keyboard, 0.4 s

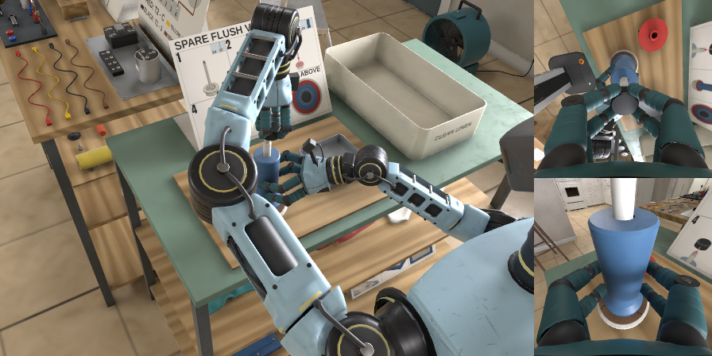R 28 760 745, -92 36 13, 13 -1 99, 47, tips 19 -31 130, 19 33 131, -19 31 131, -19 -30 130. L 24 617 745, 0 100 0, -23 0 97, 7, tips 19 13 127, 19 -10 127, -19 -15 129, -19 19 129. Base. Camera 1676, 2 71 70, 100 -3 0

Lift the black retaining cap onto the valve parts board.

R> x15 L> a1 f1 w1 x7 thumb 0 -1 -1 middle 0 0 -1
